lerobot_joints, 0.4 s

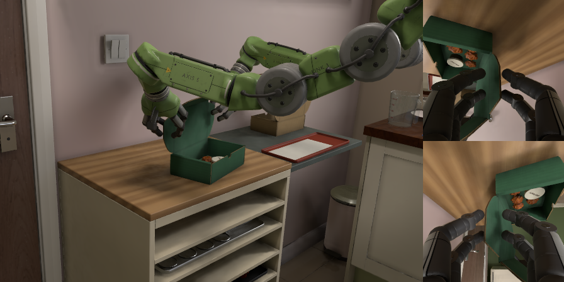R joints 13 23 35 41 76 -109 -134, 668 -162 1011, 25 61 -75, -93 36 -2, 25, tips 19 -21 146, 18 21 146, -18 20 146, -18 -20 146. L joints 5 34 15 52 76 -111 -130, 678 84 1014, 18 -63 -75, 97 26 2, 23, tips 19 20 146, 18 -20 146, -18 -19 146, -18 19 146. Torso joints 820. Base. Camera 73 1050 1327, 42 -86 -29, -89 -45 5
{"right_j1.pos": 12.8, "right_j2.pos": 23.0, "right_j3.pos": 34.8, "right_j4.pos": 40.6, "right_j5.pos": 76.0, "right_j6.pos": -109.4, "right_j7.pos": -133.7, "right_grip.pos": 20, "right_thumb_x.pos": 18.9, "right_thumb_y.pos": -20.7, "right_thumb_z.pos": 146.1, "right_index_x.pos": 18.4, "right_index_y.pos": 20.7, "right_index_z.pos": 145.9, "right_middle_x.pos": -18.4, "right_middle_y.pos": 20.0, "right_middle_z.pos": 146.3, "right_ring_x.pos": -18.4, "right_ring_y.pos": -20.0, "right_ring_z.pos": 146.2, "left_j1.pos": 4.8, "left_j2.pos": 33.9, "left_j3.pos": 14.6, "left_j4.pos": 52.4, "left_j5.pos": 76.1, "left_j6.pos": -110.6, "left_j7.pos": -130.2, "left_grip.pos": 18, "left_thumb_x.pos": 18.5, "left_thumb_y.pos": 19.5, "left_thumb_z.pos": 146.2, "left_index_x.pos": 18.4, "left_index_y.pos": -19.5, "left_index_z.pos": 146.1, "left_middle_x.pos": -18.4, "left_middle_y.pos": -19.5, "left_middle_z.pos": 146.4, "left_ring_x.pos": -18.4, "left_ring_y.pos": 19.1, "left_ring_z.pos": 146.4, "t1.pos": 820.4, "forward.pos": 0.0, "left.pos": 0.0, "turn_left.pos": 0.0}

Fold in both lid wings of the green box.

{"right_j1.pos": 12.9, "right_j2.pos": 20.9, "right_j3.pos": 36.3, "right_j4.pos": 41.8, "right_j5.pos": 76.5, "right_j6.pos": -110.4, "right_j7.pos": -132.8, "right_grip.pos": 11, "right_thumb_x.pos": 18.4, "right_thumb_y.pos": -16.9, "right_thumb_z.pos": 146.8, "right_index_x.pos": 18.4, "right_index_y.pos": 14.9, "right_index_z.pos": 146.7, "right_middle_x.pos": -18.4, "right_middle_y.pos": 12.7, "right_middle_z.pos": 146.6, "right_ring_x.pos": -18.4, "right_ring_y.pos": -13.2, "right_ring_z.pos": 146.5, "left_j1.pos": 4.9, "left_j2.pos": 32.6, "left_j3.pos": 15.3, "left_j4.pos": 53.6, "left_j5.pos": 76.6, "left_j6.pos": -111.1, "left_j7.pos": -129.8, "left_grip.pos": 13, "left_thumb_x.pos": 18.5, "left_thumb_y.pos": 19.4, "left_thumb_z.pos": 147.0, "left_index_x.pos": 18.4, "left_index_y.pos": -12.8, "left_index_z.pos": 146.6, "left_middle_x.pos": -18.4, "left_middle_y.pos": -11.9, "left_middle_z.pos": 146.9, "left_ring_x.pos": -18.4, "left_ring_y.pos": 11.5, "left_ring_z.pos": 146.8, "t1.pos": 820.4, "forward.pos": 0.0, "left.pos": 0.0, "turn_left.pos": 0.0}
